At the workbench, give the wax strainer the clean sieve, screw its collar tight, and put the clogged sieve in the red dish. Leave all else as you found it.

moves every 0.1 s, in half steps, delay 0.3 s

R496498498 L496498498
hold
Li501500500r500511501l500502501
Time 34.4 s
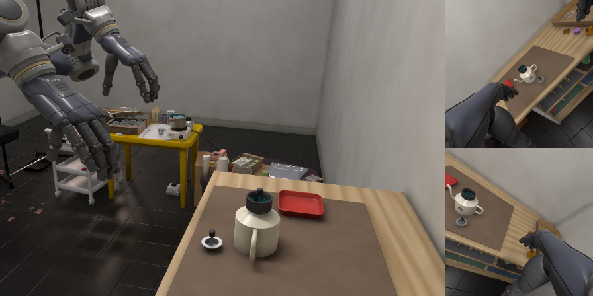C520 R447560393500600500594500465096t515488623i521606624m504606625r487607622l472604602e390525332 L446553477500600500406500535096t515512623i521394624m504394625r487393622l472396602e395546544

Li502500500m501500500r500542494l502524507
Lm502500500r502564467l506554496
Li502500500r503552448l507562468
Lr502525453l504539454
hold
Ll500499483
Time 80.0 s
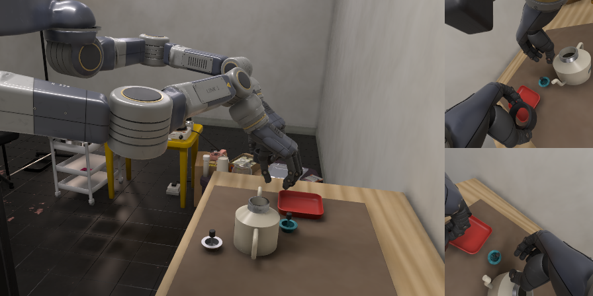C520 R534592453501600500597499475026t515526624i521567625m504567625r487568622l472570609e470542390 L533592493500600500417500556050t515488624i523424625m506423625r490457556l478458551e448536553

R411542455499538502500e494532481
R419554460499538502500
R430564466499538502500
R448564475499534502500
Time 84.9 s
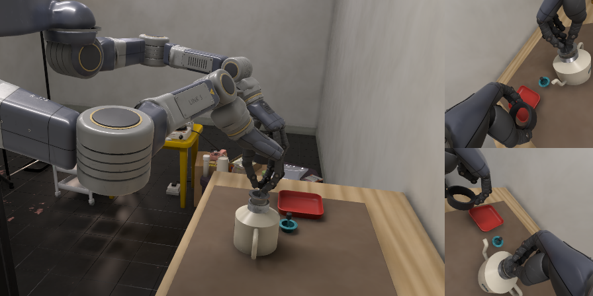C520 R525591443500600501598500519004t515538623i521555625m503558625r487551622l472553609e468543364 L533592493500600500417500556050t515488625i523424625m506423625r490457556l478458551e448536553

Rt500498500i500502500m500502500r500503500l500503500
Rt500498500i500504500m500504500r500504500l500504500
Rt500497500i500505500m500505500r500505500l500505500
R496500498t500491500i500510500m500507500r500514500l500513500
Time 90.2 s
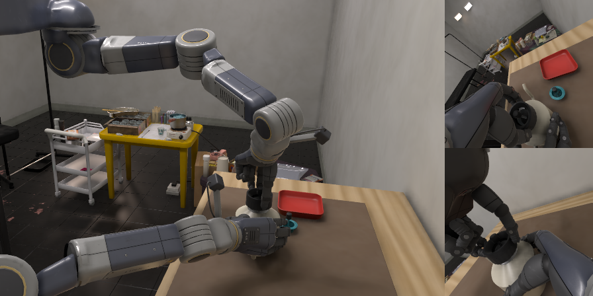C520 R525613440509542590600500491096t514484621i521607624m504606625r487607622l472601604e432589350 L526597442500600500519500402050t515488624i524423625m506422625r490457556l478458551e487527475

Rt501533505i499483504m500497501r500503500
Rt502552504i499477505m500492501
R500500504t502552503i499477505m500488501r500494501
Rt502545501i499474505m500485501r500490501
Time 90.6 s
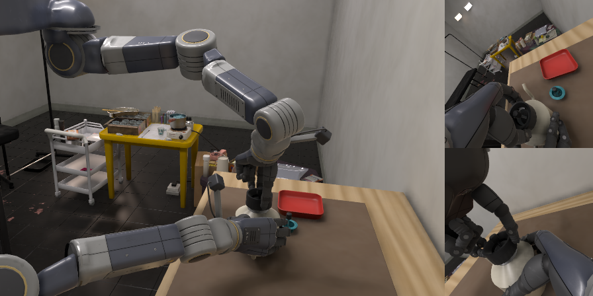C520 R525613440509542590600500491096t515485622i521606624m504601625r487598621l472597606e432589350 L526598442500600500519500402050t515487624i524423625m507422625r490457556l478458551e487527475

Rt502543500i499471505
Rr501495501
Ri499474504r501498501 Lt502471494
L497502501500506500500
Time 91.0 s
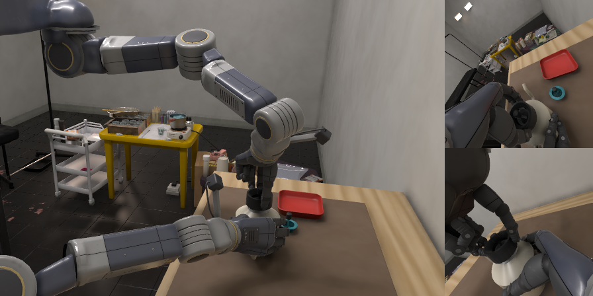C520 R525613440509542590600499490095t514493625i521605624m504602626r487599622l472599605e431589350 L526597442500600500519500402050t515487624i524423625m507422625r490457556l478458551e487527475

Rt502545501i499477504m500488500r500494501 L497502501500524500500
L498502499500548500500
L500502500500578500500e500464534
L501502498499600502500
L501502498500608500500e496460563
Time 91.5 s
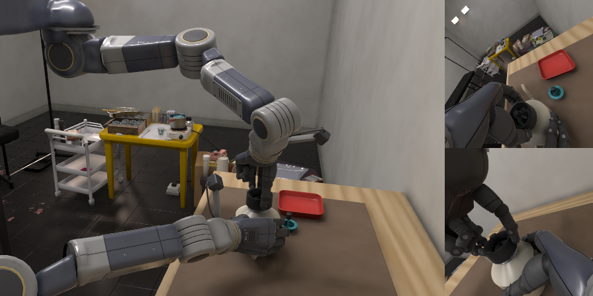C520 R525613440509542590600499490094t515493624i521603625m504601626r488599622l472599605e431589350 L526598442500600500511500401050t516488624i524423625m507423625r490457556l478458551e487526476

L501502498500610500500e491460572
L499502497500612500500e487464577
L499502497500610500500e481470583
L497502496500610500500
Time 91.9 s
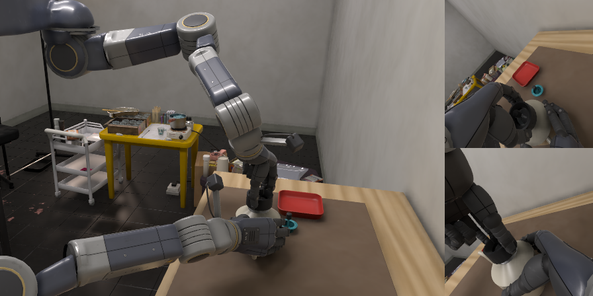C520 R525613440509542590600499490094t515493625i521604625m504601626r487598622l472599605e432589350 L526598442500600500446500416050t515487624i524423625m507422625r490457556l478458551e487518487

L497502496500608500500e472486587
L495502497499598502500
L495504497499588502500e475482548
Rt502544500r500493501 L495504497497576501500t504470494
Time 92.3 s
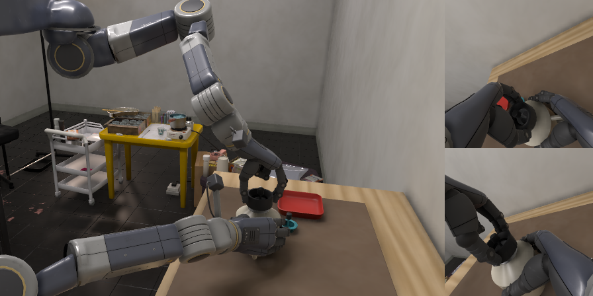C520 R525613440509542590600499490094t515493625i521604625m504601626r487598622l472599605e432589350 L526598442500600500403500474050t515488624i524424625m507423625r490457556l478458551e483511506

L495502497498562499500
L496502498498554499500
L496502498499552502500e498556538
L496502495499554502500e498592546
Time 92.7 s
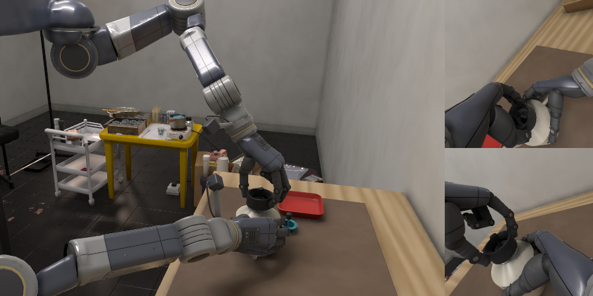C520 R525613440509542590600499490094t515493625i521604625m504601626r487598622l472599605e432589350 L526598441500600501413499550050t514488624i524424625m507423625r490457556l478458551e477507517

L496502495497558501500e496620543
L495502497497562501500e499628520
L495502497499566502500t504470494m499514496e502620496
L495500497499578502500e509614466
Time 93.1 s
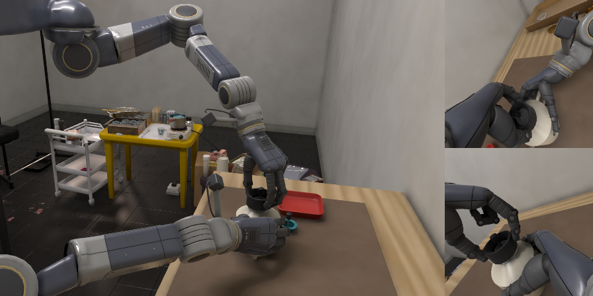C520 R525613440509542590600499490094t515493624i521604625m504601626r487598622l472599605e432589350 L526598441500600501441499580050t515488624i524424625m507423625r490457556l478458551e476518526

L493502496499592502500
Rt501543501i500476504m501487500 L492502498499602502500
L492502498499608502500t501473496i499512498m500512497
L492502498499592502500t500488499i499505499m500506499
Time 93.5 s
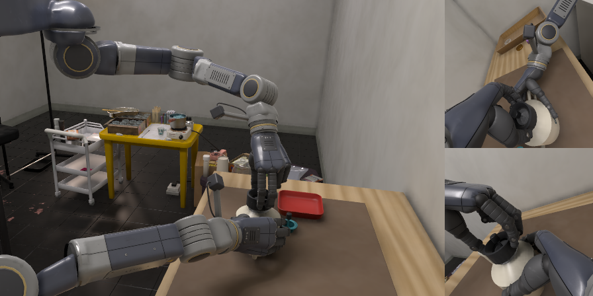C520 R525613440509542590600499490094t514493624i521604625m504601626r487598622l472599605e432589350 L526598441501600501480499598050t516488624i524424625m506423625r490457556l478458551e476544526

L494502499499564502500t499500500i500499500m500499500
L494502499499522502500t500501500i500498500m500498500e511490470
L496502500501480503500t500502500i500497500m500496500
L497500501502442501500t500502500i500496500m500495500
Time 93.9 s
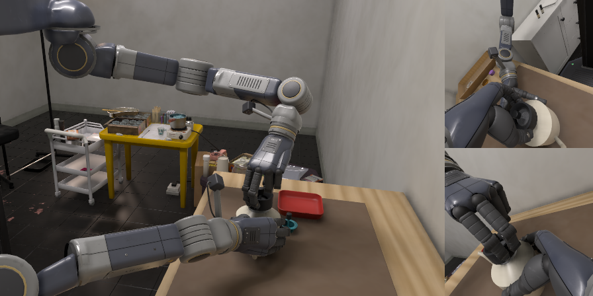C520 R525613440509542590600499490094t514493624i521603625m504601626r487598622l472599605e432589350 L525598441501600500553499585050t518489625i524424625m506424625r490457556l478458551e484546508

L499500502500410500500t499506499i500490500m500490500r500501502l500501502e465518588
L499498502498398499500t498505499r500502506l500501503
L499498502497400501500t498502500i500493500r500501504l501503504e459500578
L499498502497408501500t499499500m501498500r501503504l501501505
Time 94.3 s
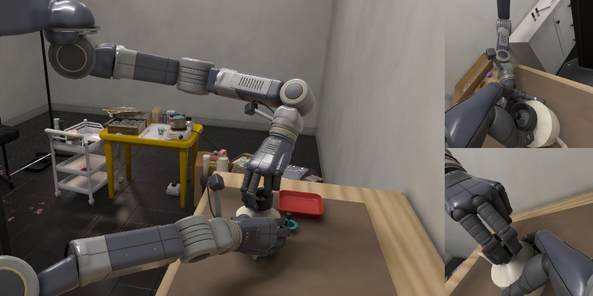C520 R526613440509542590600500490094t514493624i521603625m504601626r487598622l472599605e432589350 L525598441500600501550499587057t517493625i523421625m506420625r490457556l478458551e483546510

L499498502500420500500t499498500r501502504e482466538
L497498501500428500500t500498500l500500503
L497498501498430499500r500500502e496472512
L497500501498428499500r500499502l500500502
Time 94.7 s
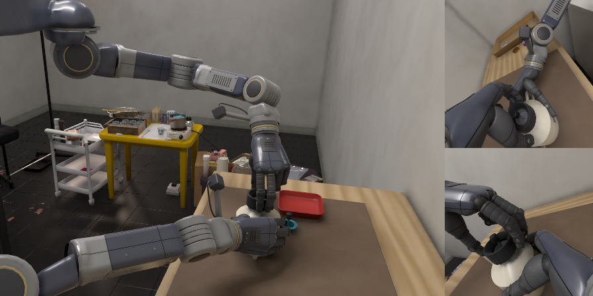C520 R525613440509542590600500490094t514493624i521603625m504601626r487598622l472599605e432589350 L525598441500600501478499598070t515497624i523412625m506412625r490459561l479461555e474546528

Rt502543501m500488501 L498500499500428500500
L500500500500426500500
L500498500500418500500r499500501
L500498500500412500500e533506441
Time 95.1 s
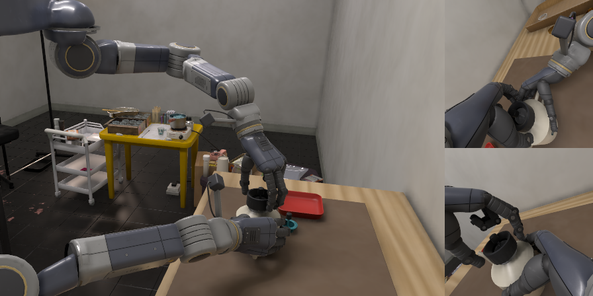C520 R525613440509542590600500490094t514493624i521603625m504601626r487598622l472599605e432589350 L525598441500600500436500576068t515495624i523412625m507412625r491461564l478461558e473539531

L500498500500402500500
L500500500500394500500e540510406
L500500500500390500500
L499498502500390500500e527518392
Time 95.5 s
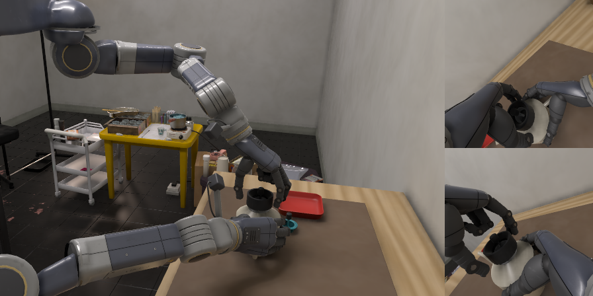C520 R526613440509542590600499490094t514493624i521603625m504601626r487598622l472599605e432589350 L525598441500600500404500527068t515495624i523412625m507412625r490460566l478461560e479539523

L496500503502390501500e519510395
L495502502502390501500e515476397
L496502500502390501500e509454401
L499496502500392500500t500496500i500504500m500502500e503454413
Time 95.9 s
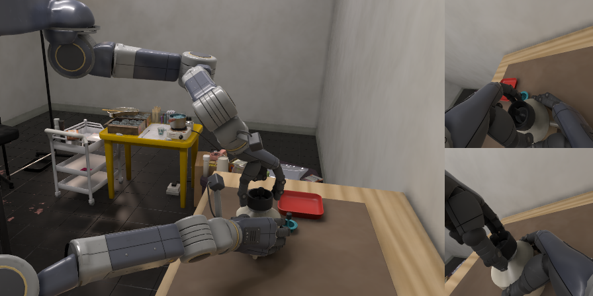C520 R526613440509542590600499490094t515493624i521603625m504601626r487598622l472599605e432589350 L526598441500600499419500441068t515495624i523412625m507412625r490460566l478461560e486542502

L499496502500412500500t500488500i500512500m500511500e496478435
Rt502542501i499478504m500487500 L499496502500442500500t500487500i500512500m500512500
L497498501500484500500t500492500i500504500m500503500l501500499
L496500500497526501500t501481497i499508499m499507498r500499498l501500498
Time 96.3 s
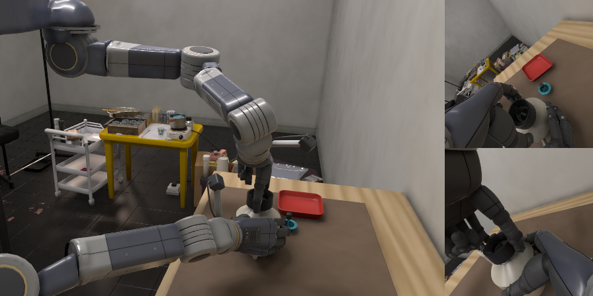C520 R525613440509542590600499490094t515493624i521603625m504601626r487598622l472599605e432589350 L525598441500600500480500402068t515495624i523412625m507412625r490460566l478461560e488535482

L497500501497566501500t502465492i498517498m499515496r500500497l501500497e505476534
L499500502500594500500t503461488i498522496m499519494
L499500502500606500500t504459486i498526495m500522494r500500497l501500497
L499500502500610500500t504459486i498527495m500523494r500500497e496466577
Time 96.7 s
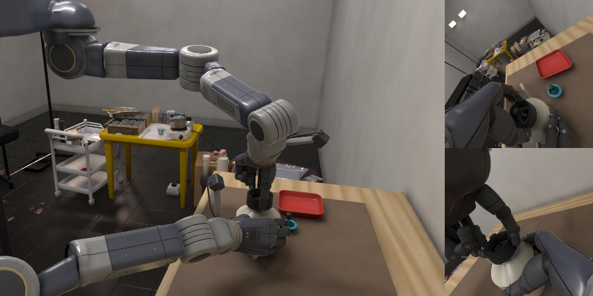C520 R525613440509542590600499490094t515493624i521603625m504601626r487598622l472599605e432589349 L525598441500600500506500400052t516485624i524418625m506418625r490460566l479460559e487535479

L500500500500610500500l500500498
L500500500500608500500t505461487i498525495m500521494r500500497l500500498e483472588
L499500497498608499500t505465489i499521496m500518495l500500498
L497502496497608501500t505470492i499517497m500515496r500499497l500499498e468484596
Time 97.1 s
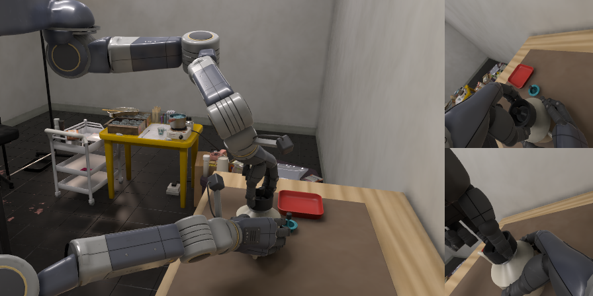C520 R526613440509542590600499490094t515493624i521604625m504601626r487598622l472599605e432589350 L525598442500600500435500424049t514483624i523419625m505419625r490460562l479460556e488527493

L497500496499602502500t505475494i499515498m501512497l500499498
L496502495500594500500t505478496i499513499m501511498r500499498l500499498e468486565
Rt502541501i499476504 L494502495497584501500t504479496r500499499e475478539
L494500495497570501500t504478496l500499499e483486525
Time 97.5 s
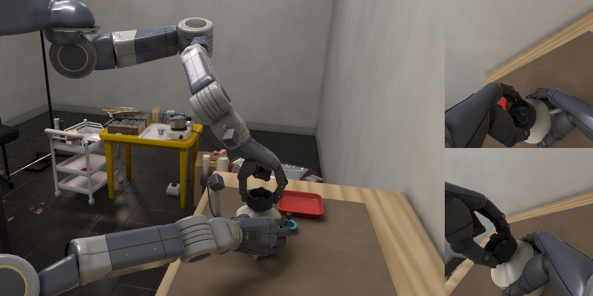C520 R526613440509542590600499490094t515493624i521604625m504601626r487598622l472599605e432589350 L526598442500600501400500497049t513484624i524420625m505420625r490460559l479460553e482522514

L495502493497562501500t505474495i498516498m500513497r500498499
L497502494499558502500t506468492i498518497m500515496
L496500495499558502500t506464490i498519496m500517495
L494500495499560502500m500516496e497586519
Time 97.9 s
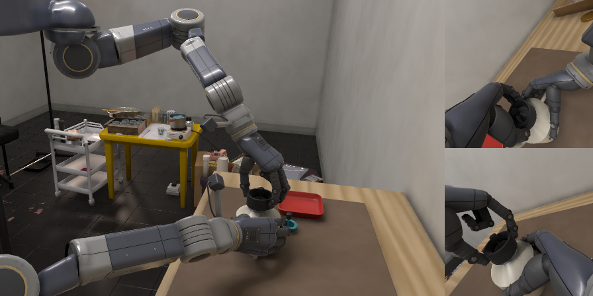C520 R526613440509542590600499490094t515493624i521603625m504601626r487598622l472599605e432589349 L526598442500600501418500557050t513485624i524420626m506420625r490459557l478459551e476518525

L495500493499560502500e499604506
L495500493498562504500i499518497m500515496e503610486
L494500495498576504500t505466491i499517497m500514496e511598461
L494500495501592503500t504469493i499515498m500512497
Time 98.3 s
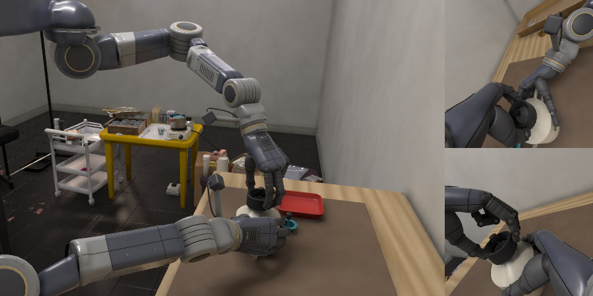C520 R526613440509542590600499491094t515493624i521603625m504601626r487598622l472599605e432589349 L526598442501600501451500587049t514485624i523421625m506421625r490458556l478458551e474529530

L492502494501602503500t504471494i499514498m500511498
L491502495500606504500t503475495i499512498m500509498
L491500495500590504500t501488498i499506499m500504499
L493500496501566503500t499500500i500499500m500499500e528480417
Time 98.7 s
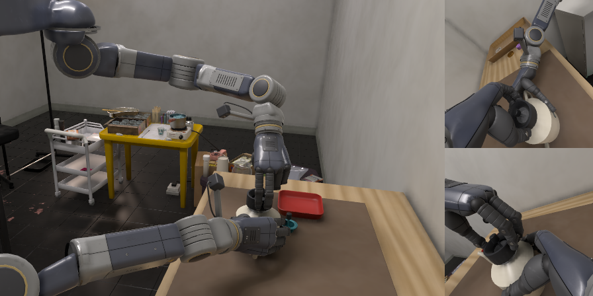C520 R525613440509542590600499490094t515493624i521603625m504601626r487598622l472599605e432589350 L526598442501600501507499600049t516486624i523421625m506422625r490458556l478458551e477547523

L492500498499538502500t499501500i500498500m500498500
Lt499502500i500497500m500497500
Rt502540502i499478504m500487501r500493501 L494500499501502503500t499502500i500496500m500496500
Lt499508499i500491500m500491500r500502502l500501501
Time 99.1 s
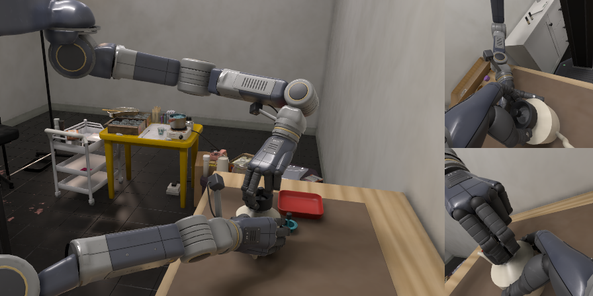C520 R525613440509542590600499491094t515493624i521603625m504601626r487598622l472599605e432589350 L526598442501600500566499575051t516487624i523420625m505422625r490458556l478458551e485545504

Lt499508499i500494500m501493500r500502506l500501503
Lt500505500
L497498501500492500500t500500501l501502506
L497498501500474500500r500500502
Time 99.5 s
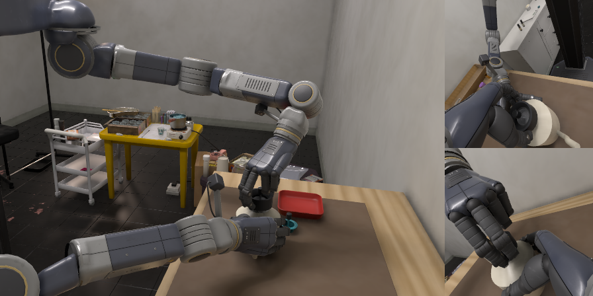C520 R525613440509542590600499491094t515493624i521603625m504601626r487598623l472599605e432589350 L525598441500600500571500571061t515492624i523415625m505417625r490458556l478458551e486544502

L499500502500446500500r500500502l500500503
L500500504500416500500t500499500r500500502l500500502e468516587
L500498504500400500500r500500502
L496498503498400499500r500500502e457502586
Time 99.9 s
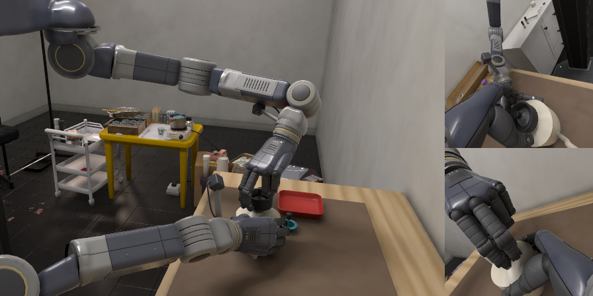C520 R525613440509542590600499491094t515493624i521603625m504601627r487598623l472599605e432589350 L525598441500600500564500577069t515496625i523412625m506412625r490460562l479461557e485545504

L497498501498406499500r500500502l501500501
L497498501498416499500
L497500501500426500500
L497500501500430500500
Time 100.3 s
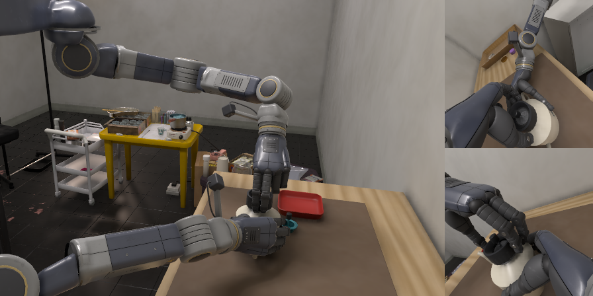C520 R525613440509542590600499490094t515493624i521603625m504601627r487597623l472599605e432589350 L526598442500600501509499600068t515495625i523412625m506412625r490460564l478461559e477547524

L498498499500430500500
L496498498500428500500
L498500499500428500500
L500500500498420499500
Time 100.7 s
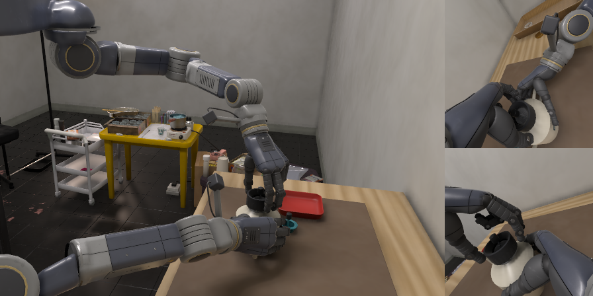C520 R525613440509542590600499490094t515493624i521603625m504601627r487598623l472599605e432589350 L526599442500600501450499586068t515495625i523412625m506412625r490460566l479461560e473541531

L500498500498412499500
L500498500500404500500e538508427
L500498500500396500500
L500498500500392500500e538512398
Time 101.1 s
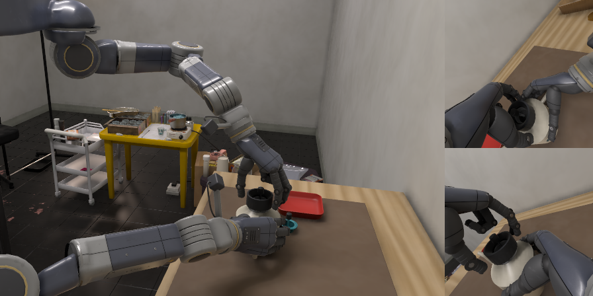C520 R525613440509542590600499490094t515493624i521603625m504601627r487598623l472599605e432589350 L525599442500600500408500540068t515495625i523412625m506412625r490460566l479461560e476539527

L497500501502390501500
L497500501502390501500e523514392
L495502502502390501500e517488394
L495500502502390501500e512462400
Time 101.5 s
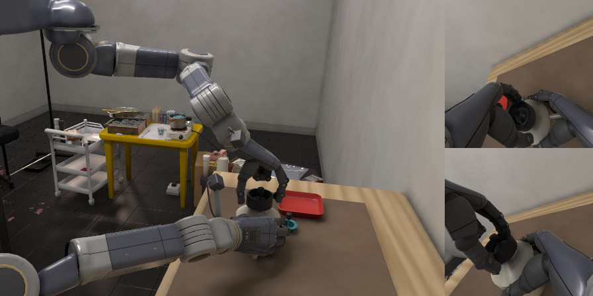C520 R525613440509542590600499490094t515493624i521603625m504601627r487598623l472599605e432589350 L526598442500600499406500465068t515495625i523412625m506412625r490460566l479461560e484541510

L497498501502390501500e505450405
L498498499500406500500t500493500i500509500m500508500e498466427
L498496499498432499500t500489500i500513500m500512500
Lt500489500m500511500
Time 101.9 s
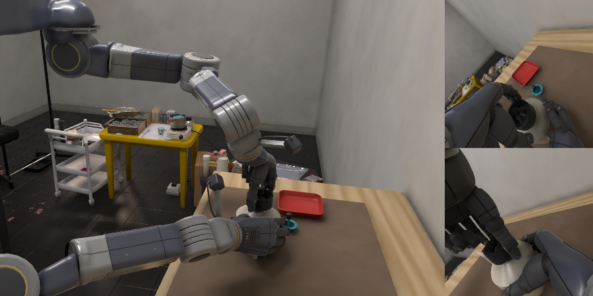C520 R525613440509542590600499491094t515493624i521603625m504601627r487598623l472599605e432588350 L526599442500600500464500407068t515495625i523412625m506412625r490460566l479461560e488539488

L496498503500514500500t500499500i500501500m500501500
L497500501500554500500t501487498i499506499m500506498r500500498l500500498e503482529
L498500499500588500500t502470494i499515498m499513496r500500497
L500498500500606500500t503460488i498522496m499520494l500500497e501468571
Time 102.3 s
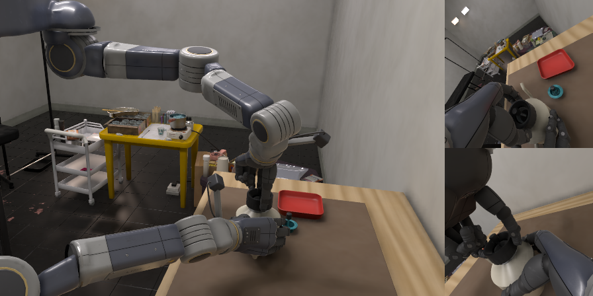C520 R525613440509542590600499491094t515493624i521603625m504601627r487597623l472599605e432589349 L526598442500600501515501401054t515488625i524419625m506419625r490460566l479461560e487536477

L500498500499608502500t503462489r500500497
L500498500499608502500t504459486i498527494m500525493r500500497l501500497e491464581
L498498499498608499500t505459486
L498500499498608499500t505460487i498525495m500523494r500500497l501499498e477476596
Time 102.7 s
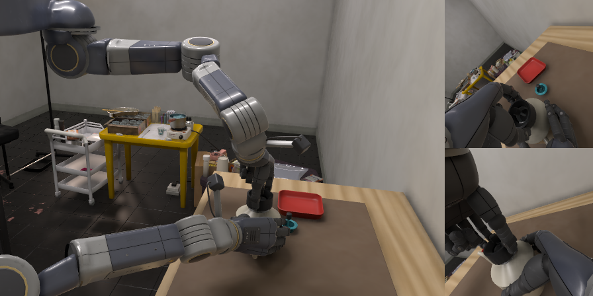C520 R525613440509542590600499491094t515493624i521604625m504601627r487598623l472599605e432589349 L526598442500600500457501410050t515484624i524419625m506420625r490460564l479461557e488530488

Rt501540501 L496500498500610500500t505464490i498521496m500519495l500500498
L496500498500604500500t504470493i498517497m500515496r499500497l500500498e465486588
L496500498499596502500t504476495i499514498m501512497l500500498e467486566
L495500497499588502500t503481497i499512499m501510498r500499498e471482550
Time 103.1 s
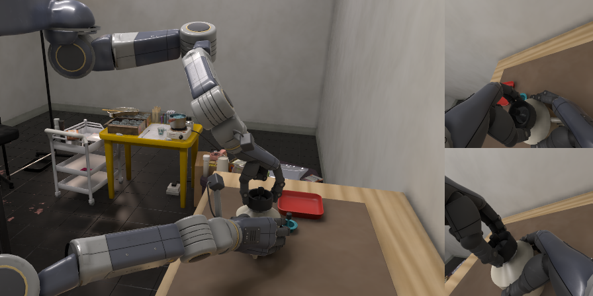C520 R525613440509542590600499491094t515493624i521604625m504601627r487598623l472599605e432589349 L526599442500600500404500471049t514485624i524421625m506422625r491460560l479460555e485523508

L495500497497574501500t502483497i499510499m501509498l500499499e480484530
L496500495497564501500t502484498m500509498l500499499
L496500495499558502500t503478496i499513498m500512497r499499499
L496500498499556502500t504468492i499518497m500516496r499499499l500499499
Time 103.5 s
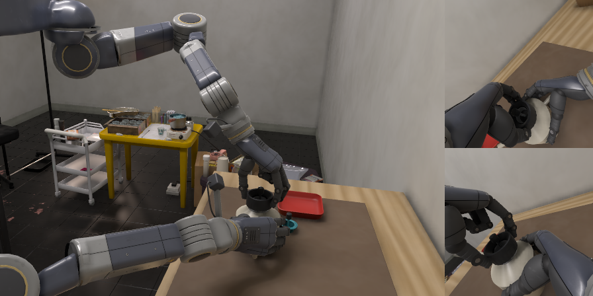C520 R525613440509542590600499491094t515493624i521603625m504600627r487597623l472599605e432589349 L526599442500600501410499543050t515486624i524420625m506421625r490460558l479460552e477519523

L497500496500560500500t505461489i499521496m500519495e498576517
L496498495500562500500r500498499e497602510
L495498497500562500500t504462490i498519496m500517495e503604490
L495498497500572500500t504464490i498518496m500516495e507600470
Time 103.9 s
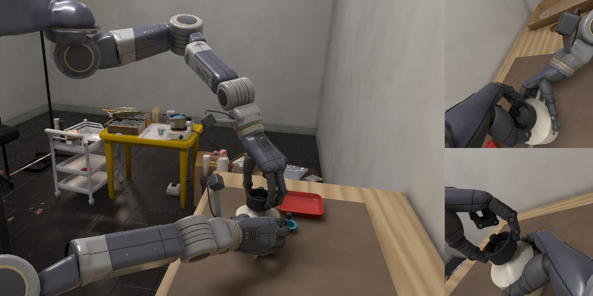C520 R525613440509542590600499491094t515493624i521603625m504600627r487597623l472599605e432589349 L526599442500600500438500579050t515486624i524421625m506422625r490459556l478459551e475523529

L495500497502588501500t504468492i498516497m500514496
L496500498502600501500t504475495i498513498m500511497
L496500498502606501500t503477496i499511499m500510498
L496500498499596502500t501487499i499506500m500505499
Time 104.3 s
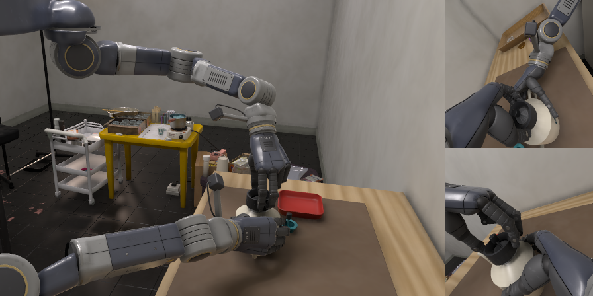C520 R525613440509542590600499491094t515493624i521603625m504600627r487597623l472599605e432589349 L526599442501600500476500597049t515486625i524422625m506423625r490457556l478458551e475545528

L496498498500572500500t499498500i500501500m500501500e531480415
L496498498503536499500t498501500i500499500m500499500
L497500501502494501500t498501500i500497500m500497500
L497500501502454501500t498502500i500496500m500496500
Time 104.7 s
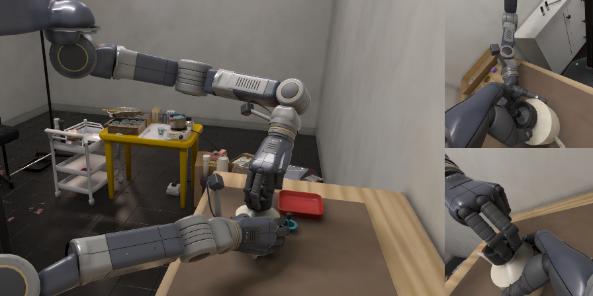C520 R525613440509542590600499491094t515493624i521603625m504600627r487597623l472599605e432589349 L526599442500600500548500588050t517487625i524421626m506423625r490457556l478458551e483547509

L496500503503418499500t499506500i500493500m500493500r500501502l500501501e469514585
L496500503501400498500t500508499i500493500m500492500r500502504l500501504
L496498503498398499500t501505500r500503505l500501503e458502584
L497498501498404499500t500501500r500501506l501501505
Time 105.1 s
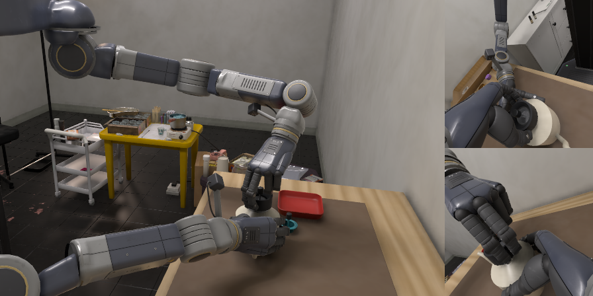C520 R525613440509542590600499491094t515493624i521603625m504600627r487597623l472599605e432589349 L526599442500600500560500580055t515490625i524419626m506421625r490457556l478458551e483547509

L498498499500416500500t500498500l500500503e480470542
L498500499500426500500t500498500r500500504l500500503
L498500499500430500500l500500502e495474513
L498498499500430500500r500500502
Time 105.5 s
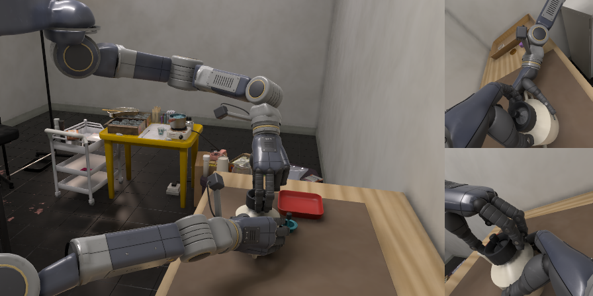C520 R525613440509542590600499491094t515493624i521603625m504600627r487597623l472599605e432589349 L525599442500600501482500598070t515497624i524412626m506412625r490460561l478460555e474547527

L498498499500428500500
L498500499498428499500r500500501l501500501
L500500500498420499500
L500498500500412500500e531504449
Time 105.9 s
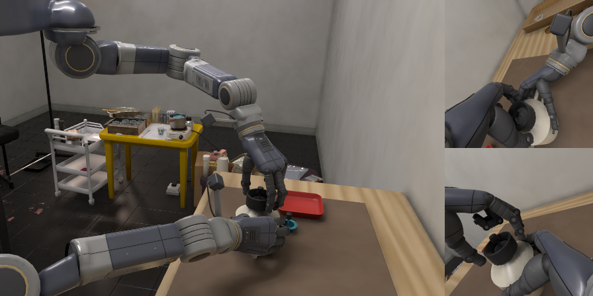C520 R525613440509542590600499491094t515493624i521603625m504600627r487597623l472599605e432589349 L525599442500600501439499579068t515495624i524412626m506412625r490460565l478460558e473540531

L500498500500404500500l500501501
L500498500500396500500e541510409
L500498500500392500500
L498498499502390501500e531516390
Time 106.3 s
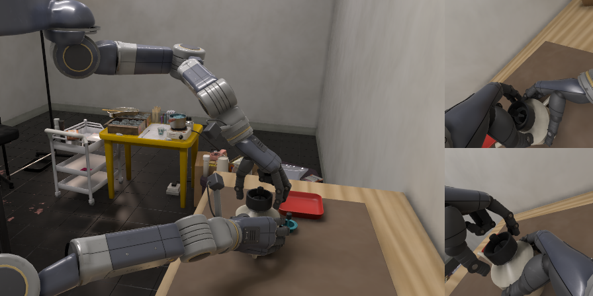C520 R525613440509542590600499491094t515493624i521603625m504600627r487597623l472599605e432589349 L525599442500600500405500532068t515495624i524412626m506412625r490460566l479460559e478540524

L497500501502390501500
L496502500502390501500e516492396
L495504502501390503500e514456401
L497498501502390501500e505446408
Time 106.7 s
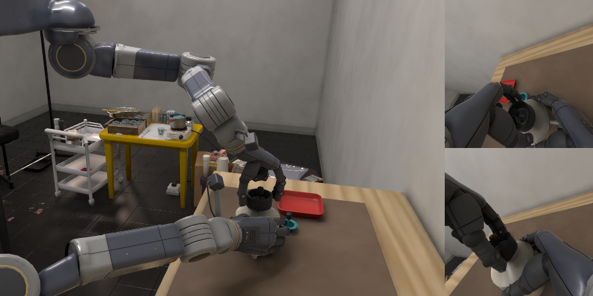C520 R525613440509542590600499491094t515493624i521603625m504600627r487597623l472599605e432589349 L526598442500600499416500446068t515495624i524412626m506412625r490460566l479461560e485543504

L498496499500406500500t500492500i500507500m500508500e499464425
L500496500499432497500t500488500i500510500m500512500
L499498502500460500500t500488500i500510500
L497500501499484502500t500499500i500499500m500501500
